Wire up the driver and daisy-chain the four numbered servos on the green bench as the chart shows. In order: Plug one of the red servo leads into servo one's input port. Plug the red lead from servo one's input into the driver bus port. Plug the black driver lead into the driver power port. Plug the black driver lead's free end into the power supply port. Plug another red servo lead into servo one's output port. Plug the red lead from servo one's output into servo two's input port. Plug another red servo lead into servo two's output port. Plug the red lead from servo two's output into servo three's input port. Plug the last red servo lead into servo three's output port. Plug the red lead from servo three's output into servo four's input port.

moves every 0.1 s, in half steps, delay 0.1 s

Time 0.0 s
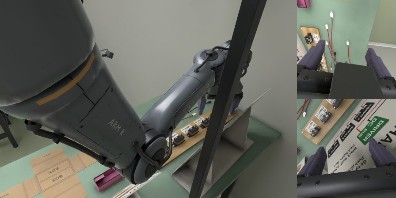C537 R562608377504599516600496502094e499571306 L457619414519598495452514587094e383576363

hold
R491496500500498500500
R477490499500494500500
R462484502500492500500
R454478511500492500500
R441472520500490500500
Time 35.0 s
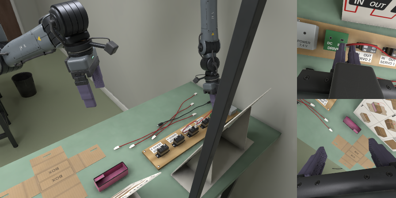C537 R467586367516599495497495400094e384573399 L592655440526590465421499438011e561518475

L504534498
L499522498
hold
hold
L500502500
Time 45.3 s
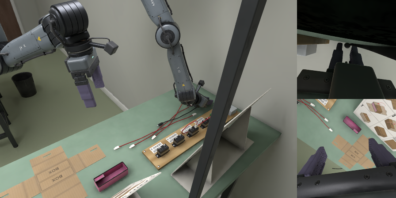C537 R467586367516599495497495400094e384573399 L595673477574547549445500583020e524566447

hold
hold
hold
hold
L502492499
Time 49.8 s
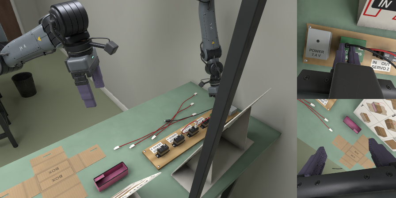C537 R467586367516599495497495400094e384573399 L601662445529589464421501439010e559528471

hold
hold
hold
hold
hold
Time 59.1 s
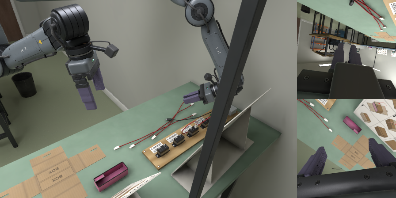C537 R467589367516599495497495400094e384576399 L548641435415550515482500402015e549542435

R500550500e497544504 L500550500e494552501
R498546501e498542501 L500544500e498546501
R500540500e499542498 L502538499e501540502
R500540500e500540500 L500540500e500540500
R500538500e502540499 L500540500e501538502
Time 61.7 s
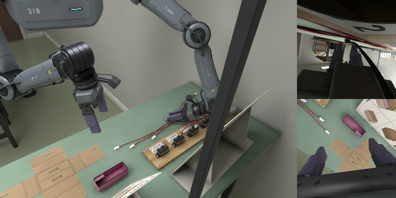C537 R466611367516599495497495400094e384598399 L533670438415550518479500402019e550565439

hold
hold
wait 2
L500500500500500500481
hold
hold
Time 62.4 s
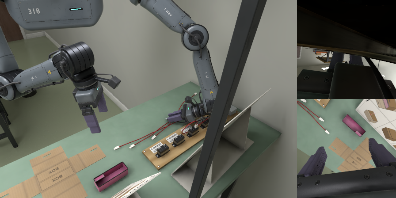C537 R466611367516599495497495400094e384598399 L533672438416550519478500402019e549566438

hold
hold
hold
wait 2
R500496500 L500496500
R500482500e500482500 L500484500e495488496
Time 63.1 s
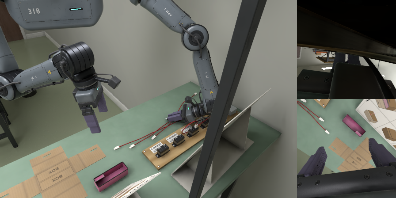C537 R466611367516599495497495400094e384598399 L533672438416550519478500402010e549566438

R502466499e500464500 L500466500e494470497
R502454499e501454497 L499454498e500454500
R500450500e503456496 L500450500e508448502
R500450500e503458496 L501450502e506450503
R500458500e500460500 L500458500e500458500
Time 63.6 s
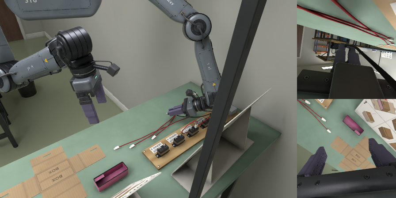C537 R467600367516599495497495400094e385589398 L533661438416550519478500402010e550557439

R500468500e497462504 L500468500e493468495
R500482500e497470506 L500480500e489482492
Le493494495
hold
hold
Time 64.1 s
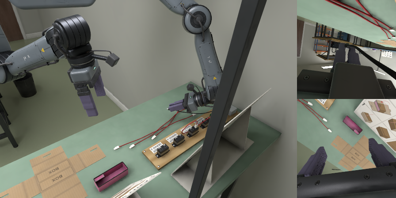C537 R467594367516599495497495400094e384581399 L533655438416550519478500402010e548550438

hold
hold
hold
L500492500
L500480500
R500500500 L504468503496502493500
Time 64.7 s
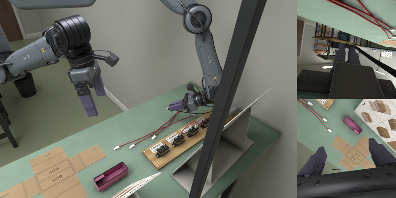C537 R467594367516599495497495400094e385581399 L532654438416550519478500402010e549549438

L510460506491506487500
L526454511487510480500
L537454514483512473500
L548462518481512472500
L556472520481512472500
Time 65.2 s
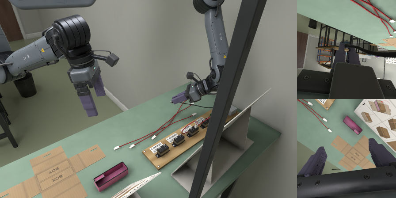C537 R467594367516599495497495400094e384581399 L537644441426565519471495404010e561531455

L559482521481512472500
L564486523482510471500
L567492524482510471500
L568496521482512471500
L569500520482512471500
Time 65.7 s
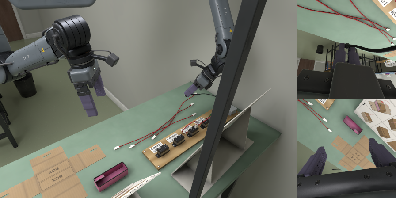C537 R467594367516599495497495400094e384581399 L554639446448585512458488410010e565516471

L570502517481512469500
L570504517480512470500
L569504515481512472500
L569506515482512471500
L570508513481512469500
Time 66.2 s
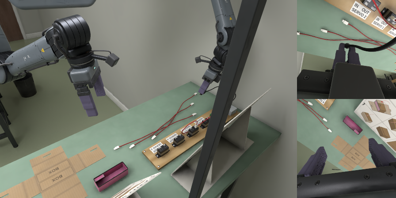C537 R467594367516599495497495400094e384581399 L573639451474597500444486418010e564508481

L570512513481510469500
L569512511481510469500
L568514509481512472500
L568516509481512472500
L567520507481512469500
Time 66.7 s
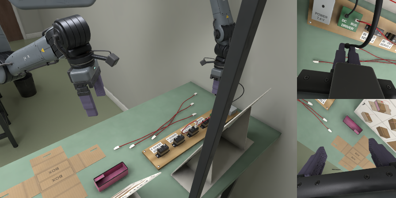C537 R467594367516599495497495400094e384581399 L592642454501599484432489427010e563505484

L566524506481512469500
L563530503481512469500
L558534503482510471500
L544544502485508476500e496580462
L531552499489506483500
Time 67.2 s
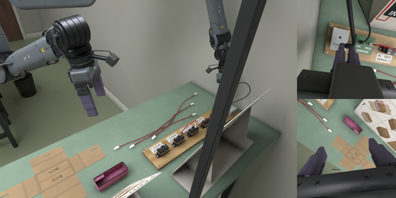C537 R467594367516599495497495400094e384581399 L610649456525591467423498436010e563516479

L514546493493504490500
L502536499
L500520500
L500510500
hold
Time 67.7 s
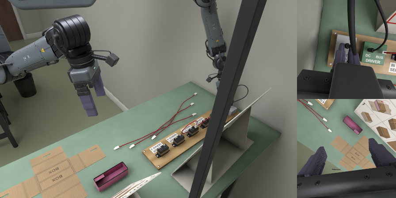C537 R466594367516599495497495400094e385581399 L614660455531586461421501439010e560532473

hold
hold
hold
hold
L501502502
L501506502
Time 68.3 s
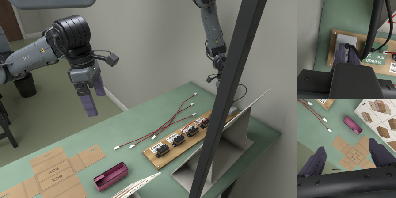C537 R467594367516599495497495400094e384581399 L614660456531587461421501439010e560533473

L498508501
L497508499
L500508500
L498508501
L496508502
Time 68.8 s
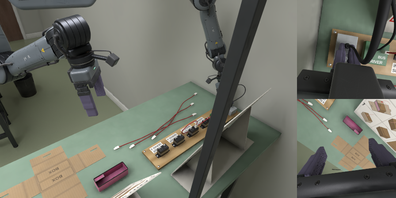C537 R467594367516599495497495400094e385581399 L614662456531586461421501439010e559535473

L496510500
L494512501
hold
hold
L492514502
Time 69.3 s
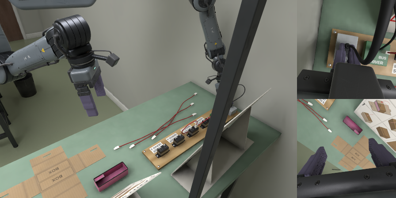C537 R467594367516599495497495400094e384581399 L614662456532586460421501439010e558536473

L492518502
L489520501
L489520501
hold
L492514502
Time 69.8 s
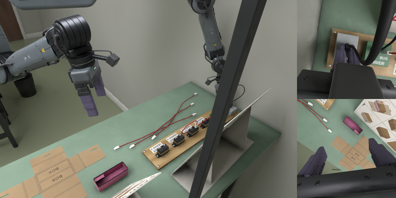C537 R467594367516599495497495400094e384581399 L614664456533586460421501439010e558538473

L494510501
L496506502
L498504501
L500502500
L500500500
hold
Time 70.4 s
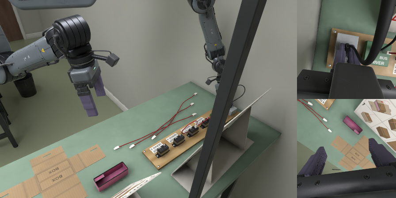C537 R467594367516599495497495400094e384581399 L614664456531586461421501439010e558537473

hold
L500500500500500500510
L500500500500500500505
hold
hold
hold
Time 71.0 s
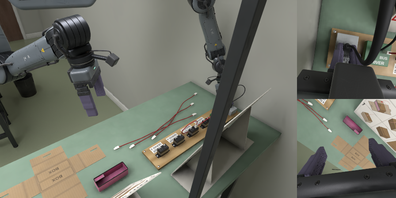C537 R467594367516599495497495400094e385581399 L614664456531587461421501439020e558537472

hold
hold
hold
L499496503
L495490507
L490480512504502500500
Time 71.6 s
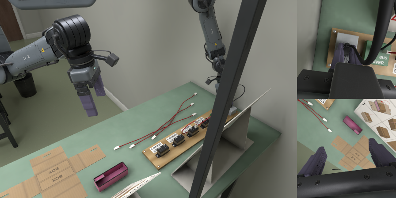C537 R467594367516599495497495400094e384581399 L614663456531587461421501439015e558537473

L485472515511508499500
L482470517518514500500
L473474517526518498500
L465478514530520498500
L459480513531522499500
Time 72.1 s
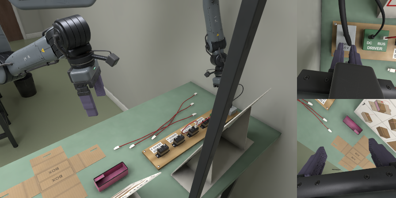C537 R467594367516599495497495400094e384581399 L609656460529591472415512449015e562523476

L459484508531522499500
L458488506531520499500
L456492503531520499500
L458494502532522497500
L460496501532522497500
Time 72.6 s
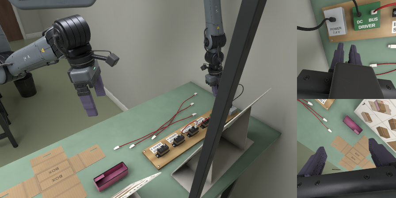C537 R467594367516599495497495400094e384581399 L597652462527596494407525473015e563512480

L457498500531520499500
L457498500531520499500
L459500499532520497500
L460500496532520497500
L457502496530520498500
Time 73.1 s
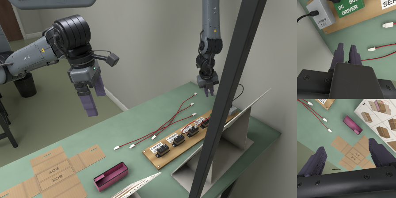C537 R467594367516599495497495400094e385581399 L585651462531594517405531501015e564513477

L460502496530522498500
L461504498533522498500
L460504496533520498500
L460504496530520498500
L460506496530520498500
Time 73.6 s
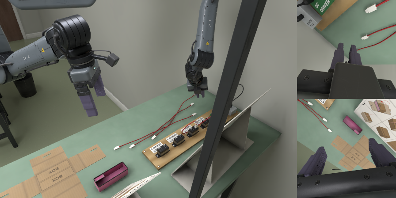C537 R467594367516599495497495400094e384581399 L574652461538585536409529529015e564523465

L461506496532520497500
L460508494532520497500
L461510496532520497500e466560423
L462512497532522497500e459562422
L464514496532522497500e450564431
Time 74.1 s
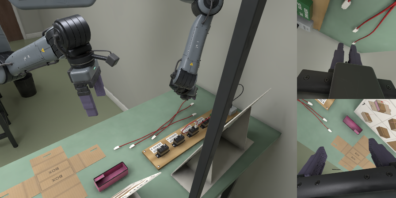C537 R467594367516599495497495400094e384581399 L563654460550569552419517556015e556541443

L469520501532520497500e441568441
L474528502532520497500
L484530504529518498500
L497528506520514499500
L506520508512510498500
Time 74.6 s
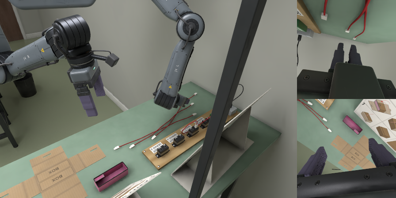C537 R466594367516599495497495400094e384581399 L557661461561554558430502571015e542555432

L505512504
L502506499
L503502501
hold
hold
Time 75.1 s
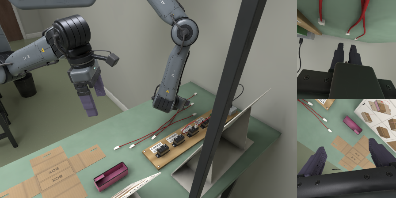C537 R467594367516599495497495400094e384581399 L558663462563552558432500573015e538559431

hold
L508504507500500500504
L515508515
L524512524
L527512526
L527512526
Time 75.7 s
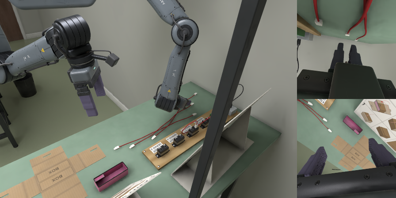C537 R467594367516599495497495400094e384581399 L561665465563552558432500573019e538560433

L527514524500498500500
L525516525
L524518524
L517524516
L508526507
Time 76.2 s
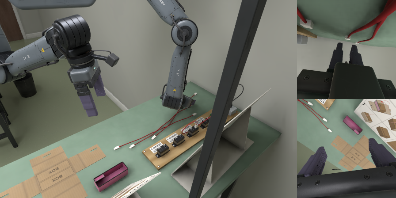C537 R467594367516599495497495400094e384581399 L568669472562551559431500573019e538561437

L500520500
hold
L500502500
hold
hold
L500500500500500500481
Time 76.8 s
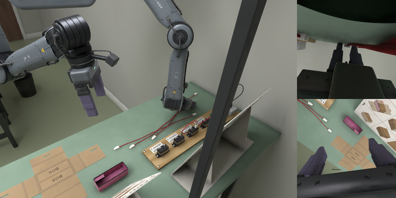C537 R467594367516599495497495400094e384581399 L569673473562551559431500573019e535564437

hold
hold
hold
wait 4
L500490500
L499480498498498501500
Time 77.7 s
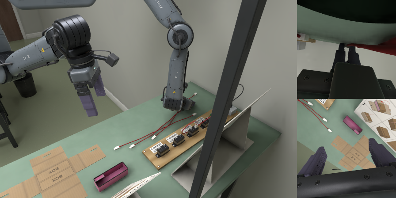C537 R467594367516599495497495400094e384581399 L569673473562551559431500573011e535564437

L499470498492494502500
L498462496485490501500
L496460493478484501500
L492462489471480502500e559432525
L489464483470480502500
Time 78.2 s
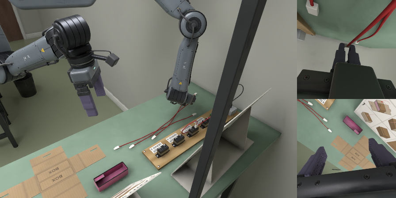C537 R467594367516599495497495400094e384581399 L569665471557558557426507567011e547553441

L487466480470478502500
L487468475468478503500
L487472471468480503500
L485474467470480502500
L485478463470478502500
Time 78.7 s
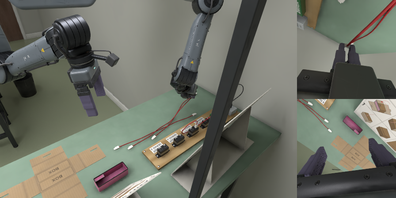C537 R467594367516599495497495400094e384581399 L565655465545576547414522546011e560535451

L486480460468478503500
L487482459468480503500
L487484457468480503500
L487486455468480503500
L489488454470478502500
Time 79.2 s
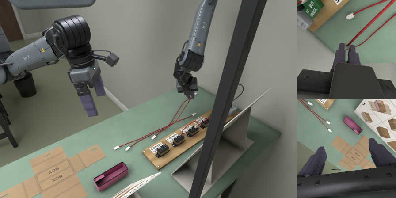C537 R467594367516599495497495400094e384581399 L561650454535588531407530520011e564524462

L489490454470478502500
L488490452468480503500
L490492451467480502500
L490494451467480502500
L492496450468480503500
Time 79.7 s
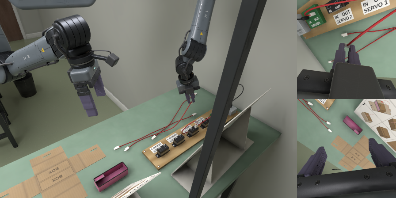C537 R467594367516599495497495400094e384581399 L558647441529595510405530491011e564517470

L494498451468480503500
L493498449468480503500
L493500449468478503500
L494504451470478502500
L494510451469480501500
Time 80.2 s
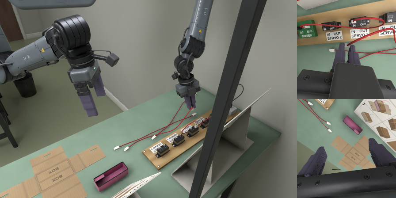C537 R467594367516599495497495400094e384581399 L556646427527595486409521465011e564516473

L495514453467480502500
L500518457467480502500
L501524463470480502500e496532475
L498534471474484502500
L500538479482490500500
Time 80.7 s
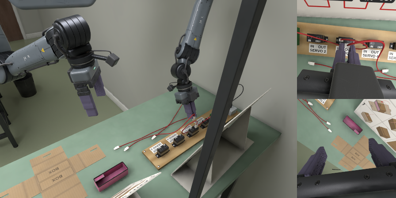C537 R467594367516599495497495400094e384581399 L555652414530588463419504442011e563524468

L501536493491494500500
L501530497
L501518502
L500508500
hold
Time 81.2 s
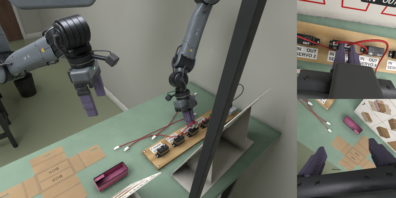C537 R466594367516599495497495400094e384581399 L555659412532585459421500439011e562530464

hold
hold
L499506503
L499512503
L498512501
L500508500
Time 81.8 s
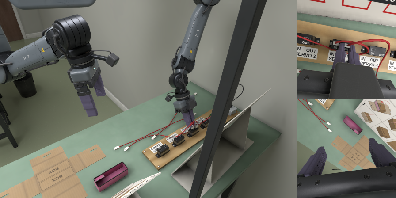C537 R467594367516599495497495400094e384581399 L555661412532586459421500439011e561532464

L498508501
L496510502
L496512505
L496512505
hold
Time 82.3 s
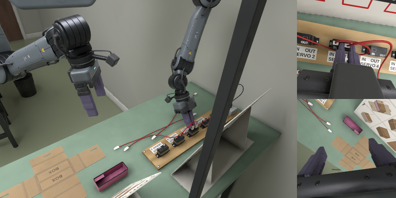C537 R467594367516599495497495400094e384581399 L555662412532585458421500438011e561533463

L496510505
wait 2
L494514506
L493516508
L491518509
L491516509
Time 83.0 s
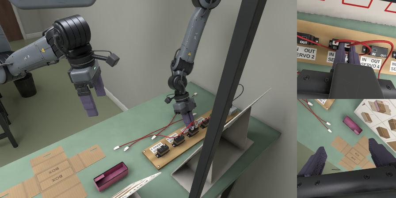C537 R467594366516599495497495400094e384581399 L555663412533585458421500438011e560534463

hold
hold
L494510506
L496506502
L498502501
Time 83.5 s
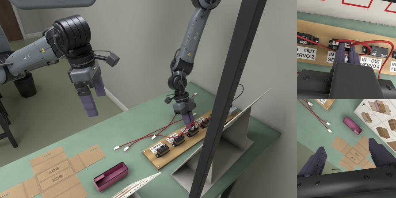C537 R467594366516599495497495400094e384581399 L555663412533585458421500438011e560534463

L500502500
L500500500
hold
hold
L500502500500500500510
L500502500500500500505
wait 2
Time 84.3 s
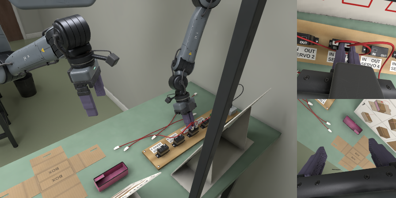C537 R467594367516599495497495400094e384581399 L555663412532586459421500439011e561533463

hold
L503500501
hold
hold
L498496501
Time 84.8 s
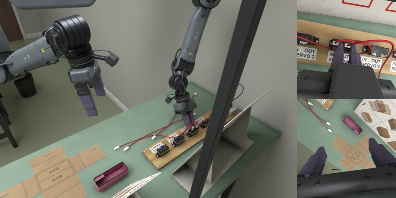C537 R467594367516599495497495400094e384581399 L556663412532586459421500439016e561533463

L496490505
L493482508
L492474511
L488470502499500503500
L477468487498500508500
